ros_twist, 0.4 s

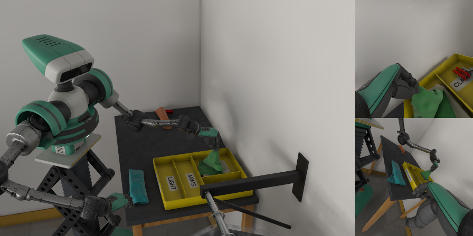R 381 -295 145, 3 26 -97, 14 96 26, 68, tips 15 5 125, 21 88 125, 4 89 126, -13 89 122, -27 89 109. L 644 257 145, 32 14 -94, -87 -36 -35, 0, tips 15 -38 126, 20 -51 126, 4 -50 126, -13 -47 122, -27 -49 109. Base. Camera 923 -1144 1069, -29 84 -47, 95 31 -3

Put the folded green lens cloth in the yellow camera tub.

right_twist: {linear: {x: 0.000, y: 0.000, z: 0.000}, angular: {x: 0.00, y: 0.00, z: 0.00}}
right_gripper: {position: 0.068}
right_thumb: {thumb_x: 0.000, thumb_y: 0.000, thumb_z: 0.000}
right_index: {index_x: 0.000, index_y: 0.000, index_z: 0.000}
right_middle: {middle_x: 0.000, middle_y: 0.000, middle_z: 0.000}
right_ring: {ring_x: 0.000, ring_y: 0.000, ring_z: 0.000}
right_little: {little_x: 0.000, little_y: 0.000, little_z: 0.000}
left_twist: {linear: {x: -0.044, y: -0.065, z: -0.038}, angular: {x: 0.06, y: -0.06, z: 0.18}}
left_gripper: {position: 0.000}
left_thumb: {thumb_x: 0.000, thumb_y: 0.000, thumb_z: 0.000}
left_index: {index_x: 0.000, index_y: 0.000, index_z: 0.000}
left_middle: {middle_x: 0.000, middle_y: 0.000, middle_z: 0.000}
left_ring: {ring_x: 0.000, ring_y: 0.000, ring_z: 0.000}
left_little: {little_x: 0.000, little_y: 0.000, little_z: 0.000}
cmd_vel: {linear: {x: 0.000, y: 0.000}, angular: {z: 0.000}}
